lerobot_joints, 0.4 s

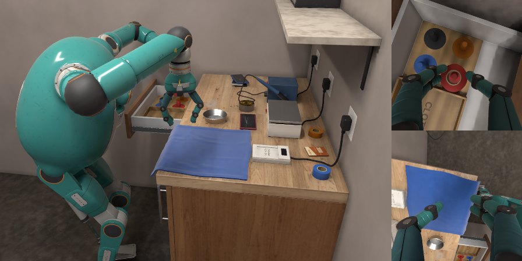R joints 91 101 -46 121 113 -101 -131, 379 -337 318, 0 0 -100, -100 1 0, 50, tips 0 -34 145, 12 33 146, -12 33 146. L joints 60 93 -53 122 -112 91 51, 392 448 103, 1 41 -91, 100 2 2, 38, tips 0 25 145, 12 -25 146, -12 -35 147. Torso joints 424. Base. Camera 352 -1229 757, 7 88 -47, 100 -8 -1
{"right_j1.pos": 91.3, "right_j2.pos": 100.6, "right_j3.pos": -45.8, "right_j4.pos": 120.8, "right_j5.pos": 112.9, "right_j6.pos": -101.1, "right_j7.pos": -131.0, "right_grip.pos": 40, "right_thumb_x.pos": 0.0, "right_thumb_y.pos": -34.2, "right_thumb_z.pos": 145.1, "right_index_x.pos": 11.5, "right_index_y.pos": 32.9, "right_index_z.pos": 146.1, "right_middle_x.pos": -11.5, "right_middle_y.pos": 32.9, "right_middle_z.pos": 146.1, "left_j1.pos": 59.7, "left_j2.pos": 92.5, "left_j3.pos": -52.9, "left_j4.pos": 122.4, "left_j5.pos": -111.8, "left_j6.pos": 91.4, "left_j7.pos": 51.1, "left_grip.pos": 30, "left_thumb_x.pos": 0.0, "left_thumb_y.pos": 25.0, "left_thumb_z.pos": 144.6, "left_index_x.pos": 11.5, "left_index_y.pos": -25.5, "left_index_z.pos": 146.2, "left_middle_x.pos": -11.5, "left_middle_y.pos": -35.4, "left_middle_z.pos": 146.7, "t1.pos": 423.8, "forward.pos": 0.0, "left.pos": 0.0, "turn_left.pos": 0.0}

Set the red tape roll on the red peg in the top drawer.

{"right_j1.pos": 91.3, "right_j2.pos": 100.6, "right_j3.pos": -45.8, "right_j4.pos": 120.8, "right_j5.pos": 112.9, "right_j6.pos": -101.1, "right_j7.pos": -131.0, "right_grip.pos": 40, "right_thumb_x.pos": 0.0, "right_thumb_y.pos": -34.5, "right_thumb_z.pos": 145.1, "right_index_x.pos": 11.5, "right_index_y.pos": 33.3, "right_index_z.pos": 146.2, "right_middle_x.pos": -11.5, "right_middle_y.pos": 33.3, "right_middle_z.pos": 146.2, "left_j1.pos": 57.7, "left_j2.pos": 90.0, "left_j3.pos": -54.4, "left_j4.pos": 122.8, "left_j5.pos": -113.9, "left_j6.pos": 91.0, "left_j7.pos": 53.2, "left_grip.pos": 19, "left_thumb_x.pos": 0.0, "left_thumb_y.pos": 15.0, "left_thumb_z.pos": 142.6, "left_index_x.pos": 11.5, "left_index_y.pos": -17.8, "left_index_z.pos": 144.3, "left_middle_x.pos": -11.5, "left_middle_y.pos": -22.4, "left_middle_z.pos": 144.7, "t1.pos": 423.8, "forward.pos": 0.1, "left.pos": 0.0, "turn_left.pos": 0.0}
